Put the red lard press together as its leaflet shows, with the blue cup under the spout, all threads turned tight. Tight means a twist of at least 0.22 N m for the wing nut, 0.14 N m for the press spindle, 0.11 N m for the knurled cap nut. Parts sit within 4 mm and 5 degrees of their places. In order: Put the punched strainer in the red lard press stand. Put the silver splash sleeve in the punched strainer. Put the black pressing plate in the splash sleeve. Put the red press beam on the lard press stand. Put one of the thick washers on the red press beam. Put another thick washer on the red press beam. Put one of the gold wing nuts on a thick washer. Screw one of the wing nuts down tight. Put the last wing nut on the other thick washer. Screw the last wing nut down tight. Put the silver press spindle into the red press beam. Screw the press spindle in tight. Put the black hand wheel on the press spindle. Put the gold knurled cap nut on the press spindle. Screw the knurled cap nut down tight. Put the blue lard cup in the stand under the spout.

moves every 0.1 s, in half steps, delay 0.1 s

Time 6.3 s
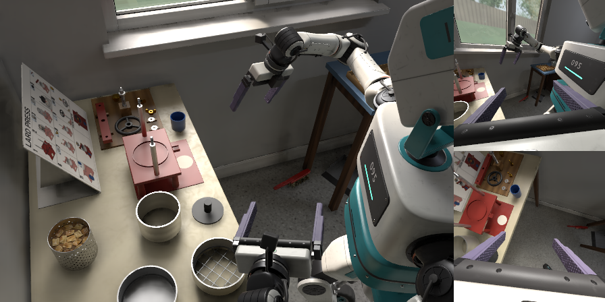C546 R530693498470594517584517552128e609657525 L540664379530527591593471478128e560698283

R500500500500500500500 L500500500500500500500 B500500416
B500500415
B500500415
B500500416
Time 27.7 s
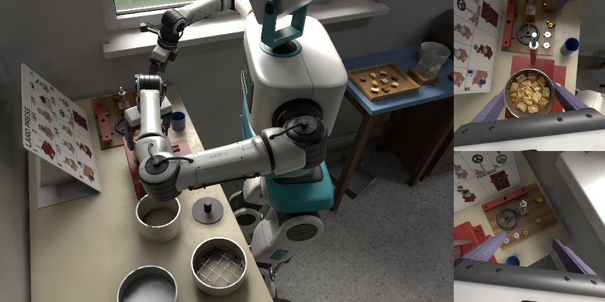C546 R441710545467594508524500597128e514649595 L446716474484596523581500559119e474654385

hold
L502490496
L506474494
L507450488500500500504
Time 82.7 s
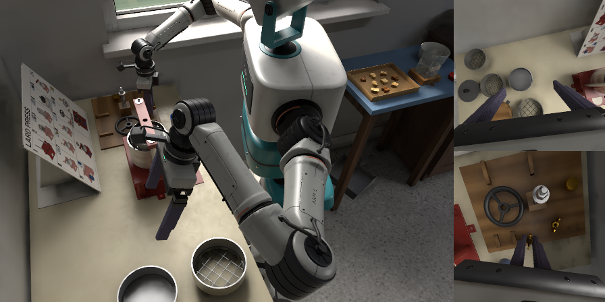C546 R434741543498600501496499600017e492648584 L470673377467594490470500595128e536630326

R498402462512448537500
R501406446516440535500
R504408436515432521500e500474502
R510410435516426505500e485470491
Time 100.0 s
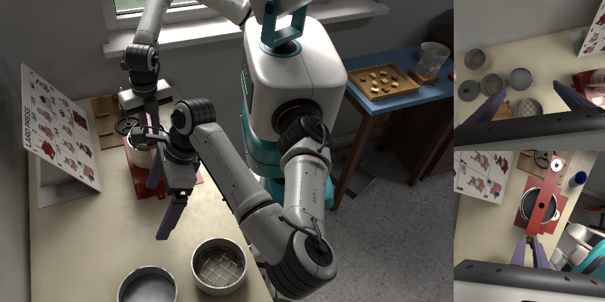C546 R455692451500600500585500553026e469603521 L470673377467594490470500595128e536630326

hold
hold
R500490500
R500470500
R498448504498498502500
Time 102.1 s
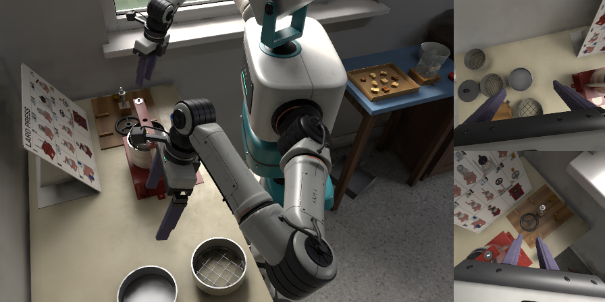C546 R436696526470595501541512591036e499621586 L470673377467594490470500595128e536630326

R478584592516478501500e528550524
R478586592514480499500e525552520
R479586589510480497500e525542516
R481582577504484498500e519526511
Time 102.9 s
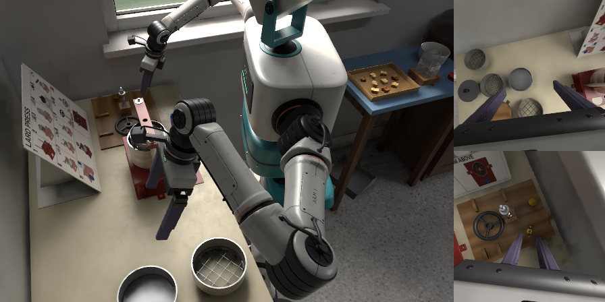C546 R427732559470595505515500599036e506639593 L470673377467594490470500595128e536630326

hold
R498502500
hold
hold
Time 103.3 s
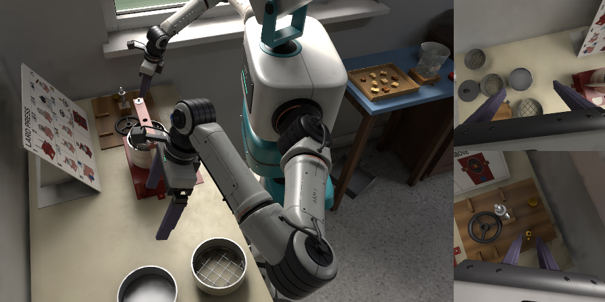C546 R426735559469595505514500599036e505640592 L470673377467594490470500595128e536630326

R494518498
R488538499
R486546501
R486542503
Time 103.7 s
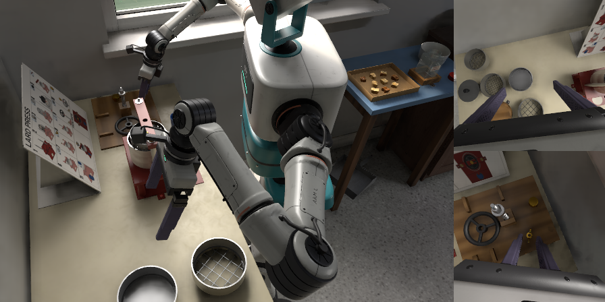C546 R424741559470595505515500599036e502641591 L470673377467594490470500595128e536630326

R490532503
R494520500
R496508500
hold
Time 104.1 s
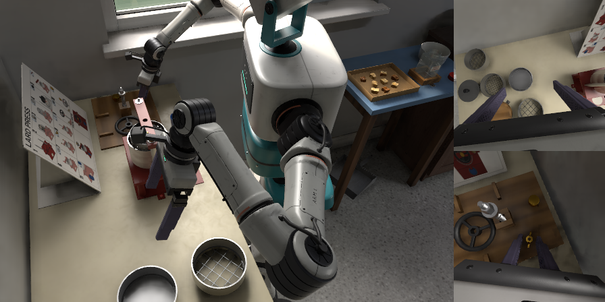C546 R422747559469595505515500599036e498643589 L470673377467594490470500595128e536630326

R500500500
hold
hold
hold
R500500500500500500464
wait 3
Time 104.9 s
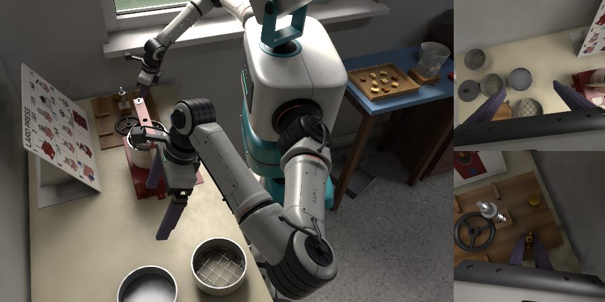C546 R422747559469595505515500599017e498643588 L470673377467594490470500595128e536630326

hold
hold
R504490498
R510472497
R515446491500494500500
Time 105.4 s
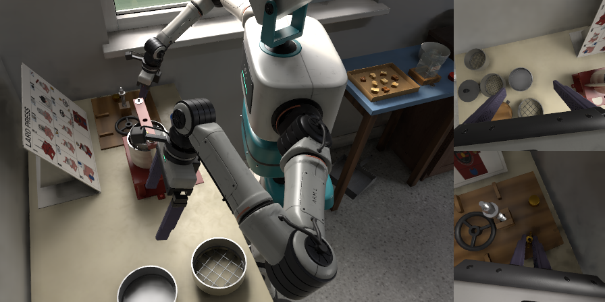C546 R423745559469595505515500599017e498643589 L470673377467594490470500595128e536630326

R523422479500484498500
R527408458500476496500
R526406434500468494500e512474503
R523408418502462494500
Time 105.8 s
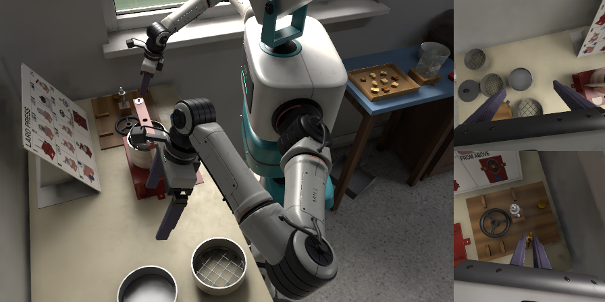C546 R428728552470595500501500600017e506639593 L470673377467594490470500595128e536630326

R521408413502458496500
R523408412500456496500
R525408410498454496500
R523408410498452498500
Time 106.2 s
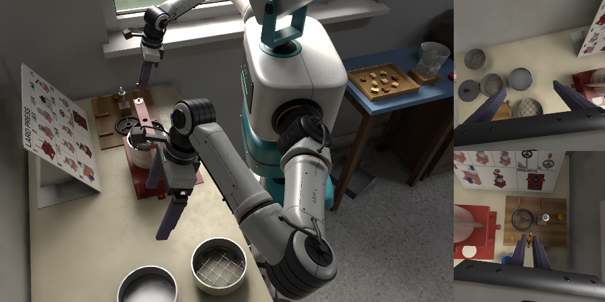C546 R432708534473596492470499595017e504634592 L470673377467594490470500595128e536630326

R523408412498452500500e470460476
R523408412498454500500
R523408412498458500500
R521412415496462502500
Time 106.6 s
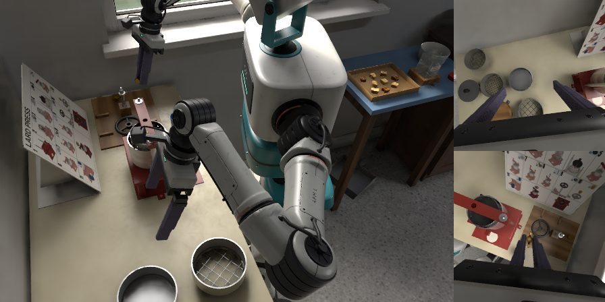C546 R437687515478596483439500579017e498626587 L470673377467594490470500595128e536630326

R519418421496468502500
R516442437498476502500
R511480457498484502500
R507512476
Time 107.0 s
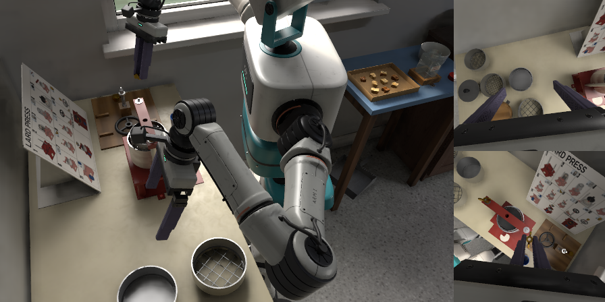C546 R441673499480595477423499564017e491618580 L470673377467594490470500595128e536630326

R501530490498498500500
R500528498
hold
hold
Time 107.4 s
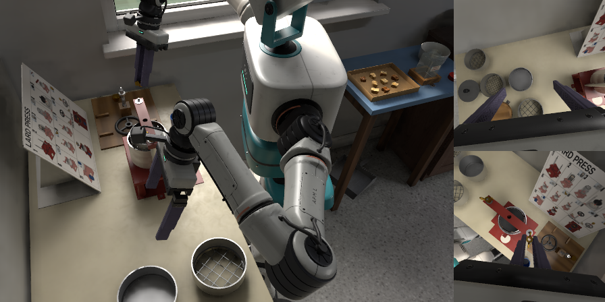C546 R441678497481595476422500562017e490620579 L470673377467594490470500595128e536630326

R500500500
Re502494500
hold
hold
hold
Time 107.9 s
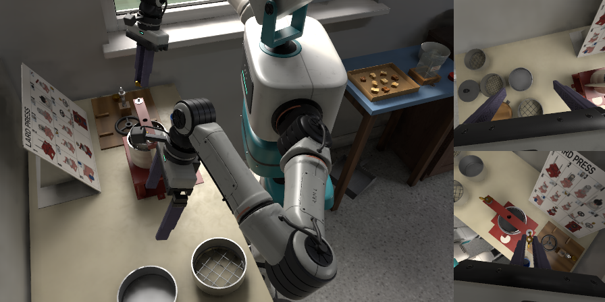C546 R441678497481595476422500562017e490619579 L470673377467594490470500595128e536630326

hold
R489510485
R478520473
R483524479500498500500
R494526492
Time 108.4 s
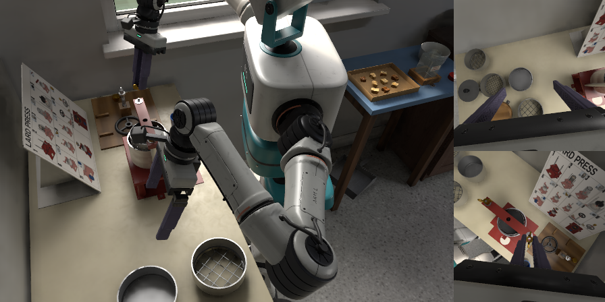C546 R439680494481595476422500562017e487619577 L470673377467594490470500595128e536630326

R500530500
R502532502
R500524500
R500516500
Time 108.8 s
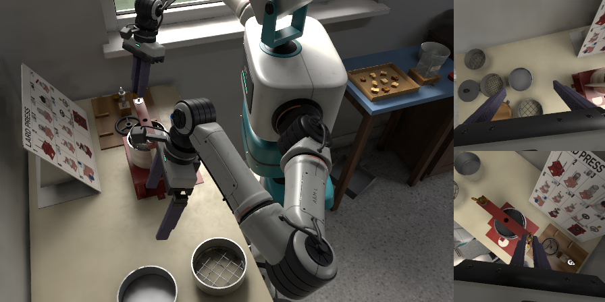C546 R439686493481595475421500562017e486621577 L470673377467594490470500595128e536630326

R500512500
R500510500
hold
hold
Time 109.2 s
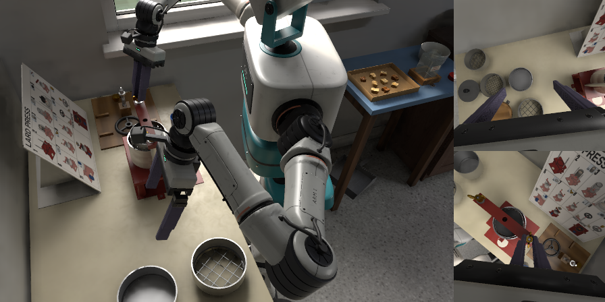C546 R439689493481595475421500562017e486622577 L470673377467594490470500595128e536630326

R500502500500536500500e498484492
R500502500500570500500
R498502500500582500500
R500502500500582498500
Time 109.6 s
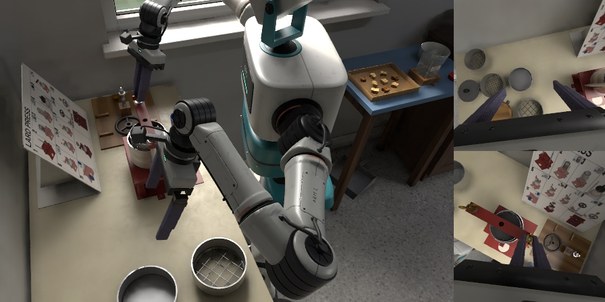C546 R439689493475595481440500580017e485620575 L470673377467594490470500595128e536630326

R500502500500582498500e473470454
R500502500500584500500
R500502500498584500500
R500502500498578500535
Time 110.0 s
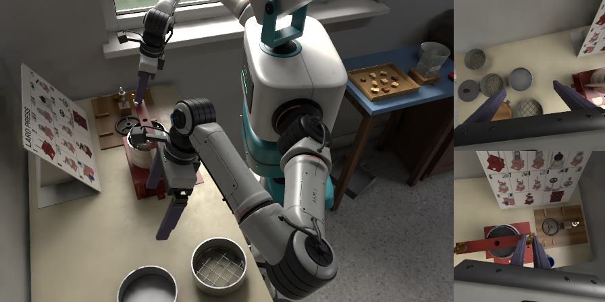C546 R438689493469595500498499600017e479613565 L470673377467594490470500595128e536630326

R500502500498548500500
hold
hold
R500500500500500500500
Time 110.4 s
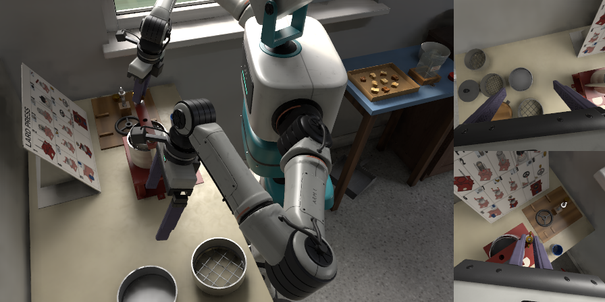C546 R439689493471595511534500594031e475611558 L470673377467594490470500595128e536630326

hold
hold
hold
R500498500495502488500e504496504
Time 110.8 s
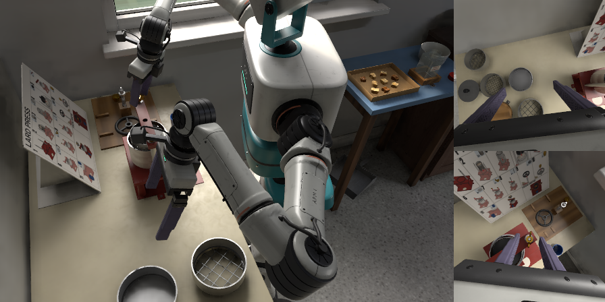C546 R439689493471595511534500594052e475611558 L470673377467594490470500595128e536630326

R500494498491502477500
R500492498488502475500
R500494500490502475500
R500492500490502475500
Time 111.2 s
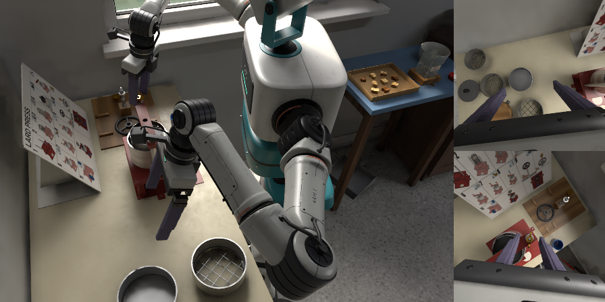C546 R439688493483598506536501593052e476612559 L470673377467594490470500595128e536630326

R500494498491502477500
R498496492495502484500
R499500486
R513500477
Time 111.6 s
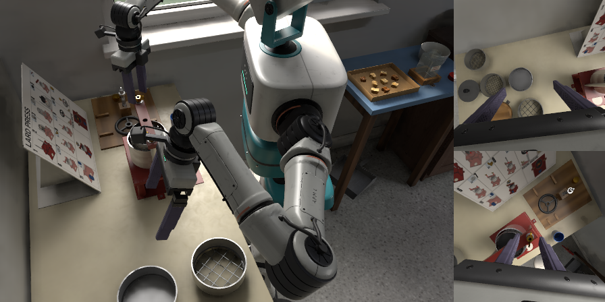C546 R438687493500600500537500593052e474615559 L470673377467594490470500595128e536630326

R526500470
R524500464
R510500461
R492500462
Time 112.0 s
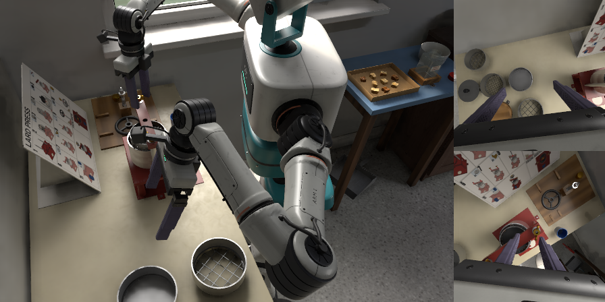C546 R442687486500600500537500593052e472614555 L470673377467594490470500595128e536630326

R476500467
R461500480
R452500495
R453500513
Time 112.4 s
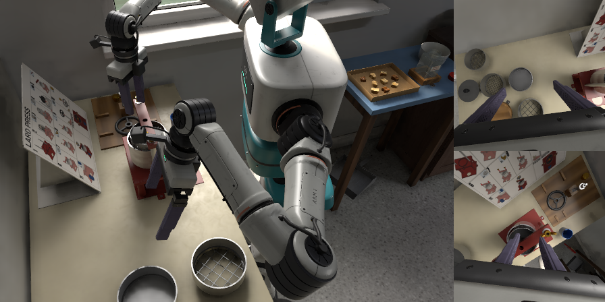C546 R438687480500600500537499593052e469614548 L470673377467594490470500595128e536630326

R458500527
R472502538
R489502543
R506502540
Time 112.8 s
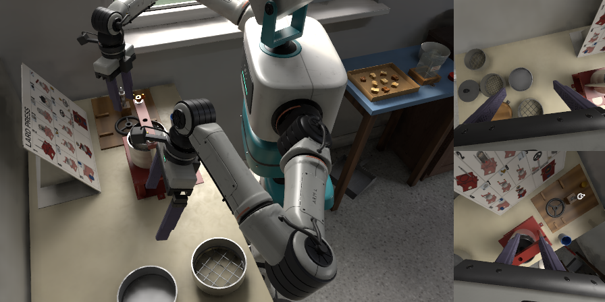C546 R429687485500600500537500593052e469616549 L470673377467594490470500595128e536630326

R522500535
R537500522
R547500507
R547500489e508488507
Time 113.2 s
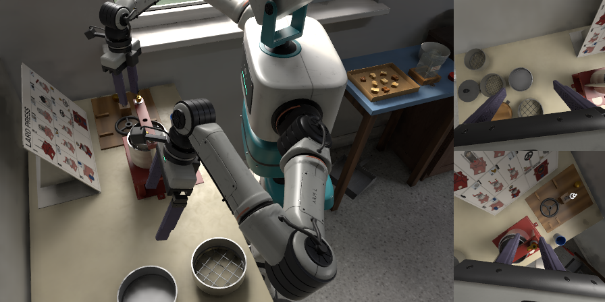C546 R433687492500600500537500593052e472616556 L470673377467594490470500595128e536630326

R544500473
R532500462
R514500459
R496500460
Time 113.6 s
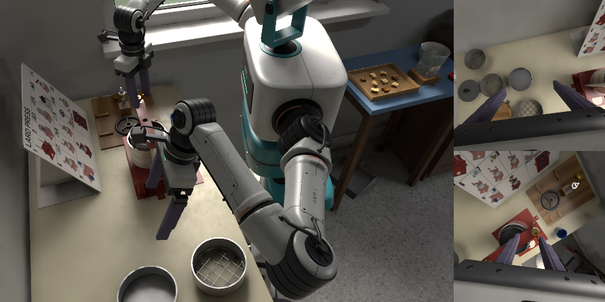C546 R442688487500600500537500593052e473614555 L470673377467594490470500595128e536630326

R480500465
R465500478
R453500491
R450502509
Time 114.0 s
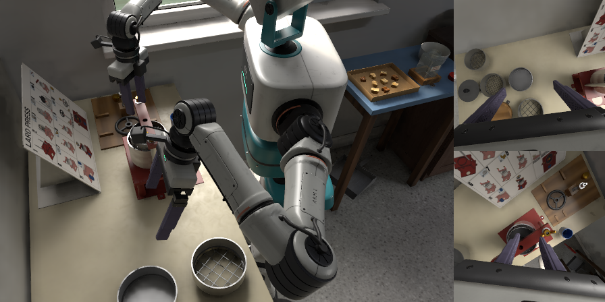C546 R438688480500600500537499593052e469614548 L470673377467594490470500595128e536630326

R453502523
R466502536
R484500541
R502500540
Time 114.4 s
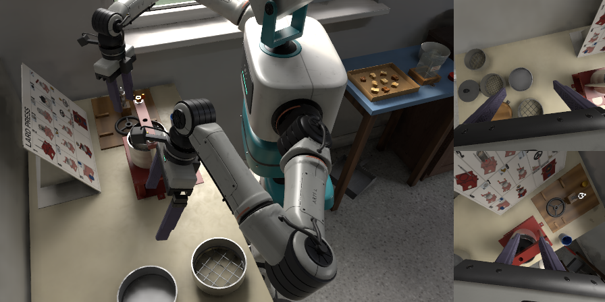C546 R429688484501600500537500593052e468616548 L470673377467594490470500595128e536630326

R518500535
R534500526
R545500513
R550500493e511488511
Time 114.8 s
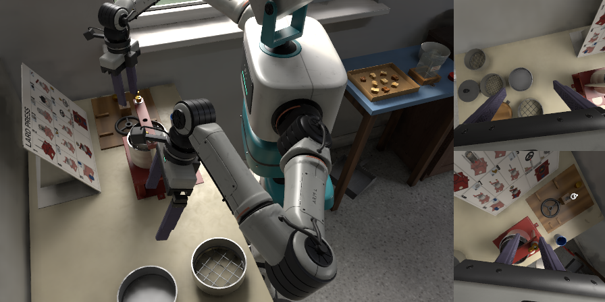C546 R433688492500600500537500593052e472616556 L470673377467594490470500595128e536630326

R547500479
R536500466
R519500459
R499500458
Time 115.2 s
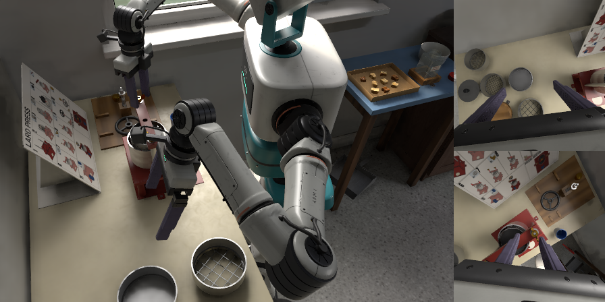C546 R442688488500600500537500593052e473614556 L470673377467594490470500595128e536630326

R484500463
R468500474
R457502487
R452502505
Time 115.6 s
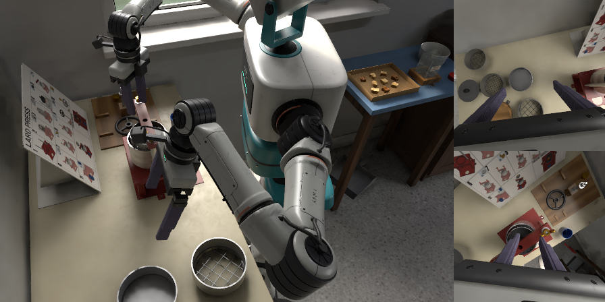C546 R439688481500600500537500593052e469614549 L470673377467594490470500595128e536630326

R453500519
R462500532
R478502539
R497502542
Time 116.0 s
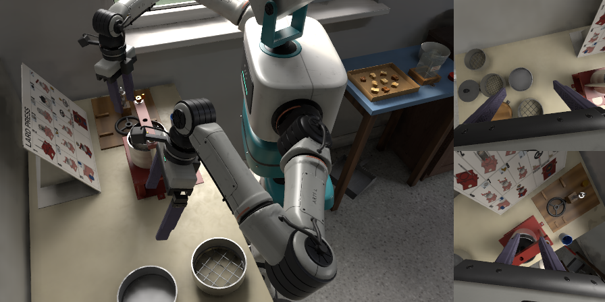C546 R430688484501600500537500593052e468616548 L470673377467594490470500595128e536630326

R514500539
R530500528
R543500515
R548500497
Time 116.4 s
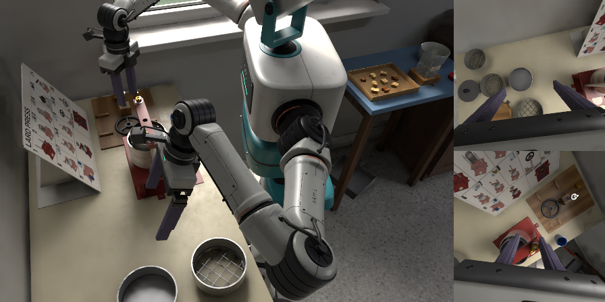C546 R432688491500600500537500593052e472617556 L470673377467594490470500595128e536630326

R547500483e506486502
R538500470
R526500460
R505500458
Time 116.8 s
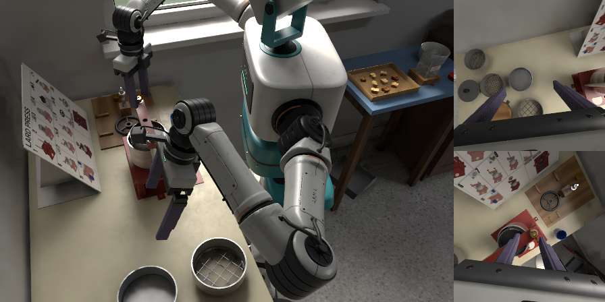C546 R441688489500600500537500593052e473614556 L470673377467594490470500595128e536630326

R488500461
R470500472
R459500482
R452502501
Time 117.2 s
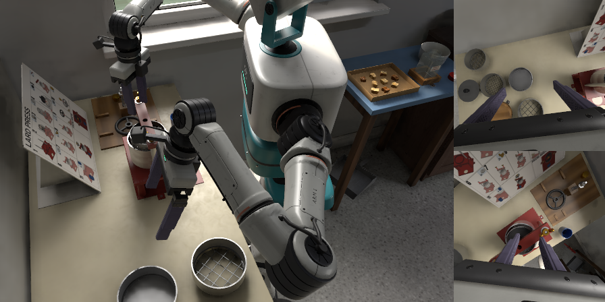C546 R439688481500600501537499593052e469614549 L470673377467594490470500595128e536630326

R453500515
R460500529
R474502538
R493502543
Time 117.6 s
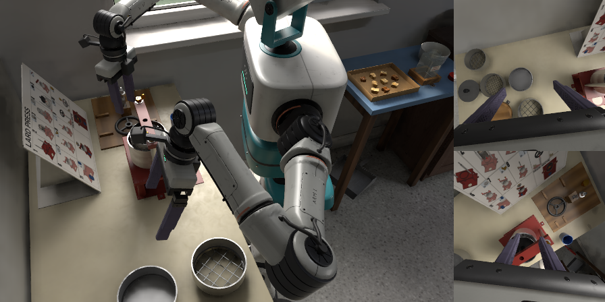C546 R430688483501600500537500593052e468616548 L470673377467594490470500595128e536630326

R507500542
R509500542
R512500537
R525500522500500500500
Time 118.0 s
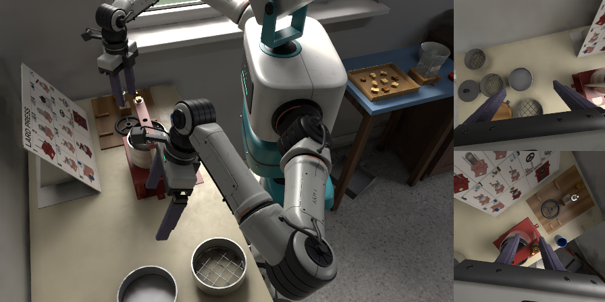C546 R430689492500600500537500593052e471617555 L470673377467594490470500595128e536630326

R538500506500494500500
R536502494500460500500e507496510
R527504490500424500500e500500500
R516504493502408500500
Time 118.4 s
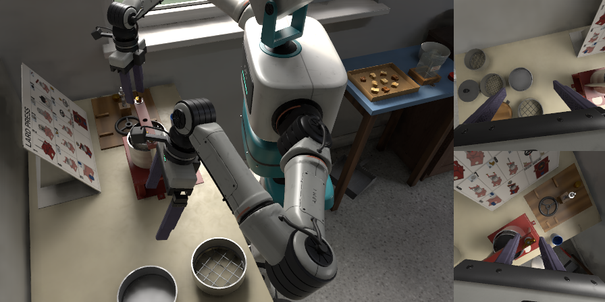C546 R437689494500600500525501597052e474617560 L470673377467594490470500595128e536630326

R504504498500404500500
R500504498500404498500
R500506500500412498500
R500504500500444500500
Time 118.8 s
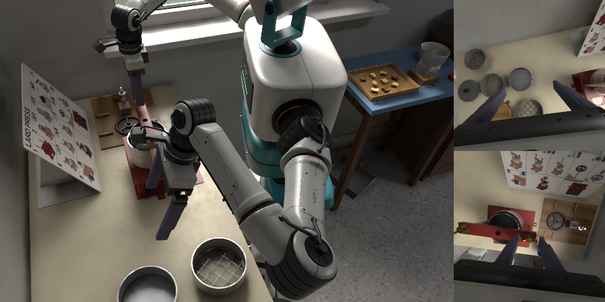C546 R439690493500600500456500590052e473619560 L470673377467594490470500595128e536630326

hold
hold
hold
R500500500500460500500
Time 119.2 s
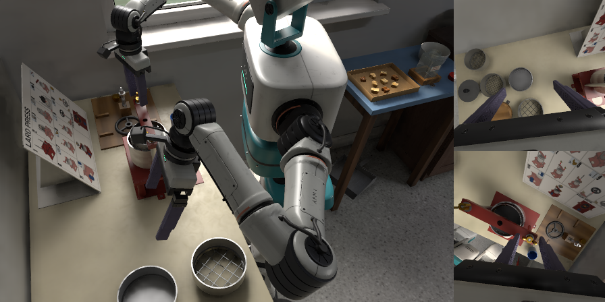C546 R439690493500600500435500576052e473621560 L470673377467594490470500595128e536630326

R500500500500420500500e500500500
R500502500500406500500
R500502500500404500500
R500504500500404500500
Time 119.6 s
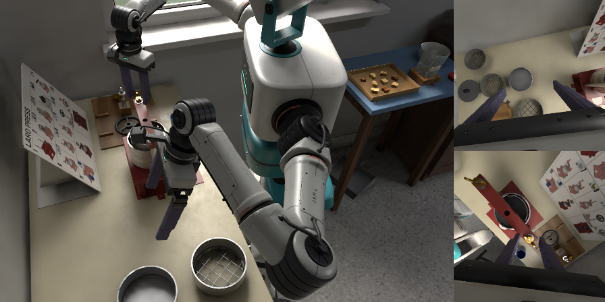C546 R439690493500600500408500538052e473621560 L470673377467594490470500595128e536630326

R500504500500412500500
R500504500500446500500
R500502500500480500500
R500500500
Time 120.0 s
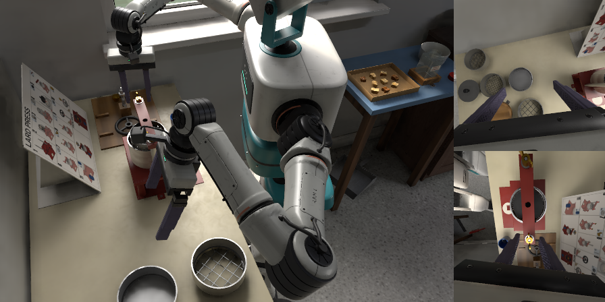C546 R439691493500600500402500480052e472624561 L470673377467594490470500595128e536630326

hold
R500500500500502500460
R500500500500500500460
R500500500500500500460
hold
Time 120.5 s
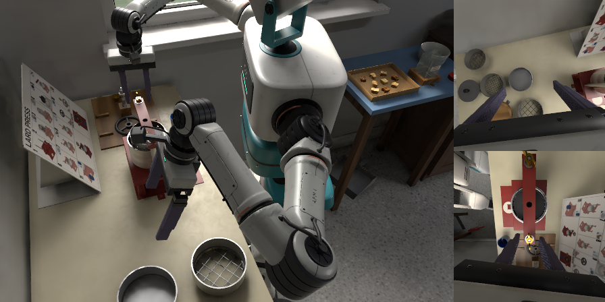C546 R439691493500600500402500478044e472624561 L470673377467594490470500595128e536630326

R500500500500500500467
hold
hold
hold
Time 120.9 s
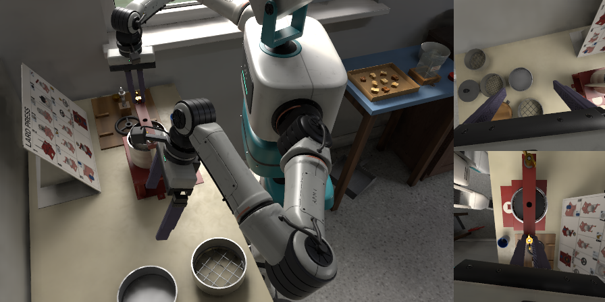C546 R439691493500600500402500478017e472624561 L470673377467594490470500595128e536630326

R500500500500508500500
R500500500500546500500
R500500500500588500500e502488498
R500500500500608500500
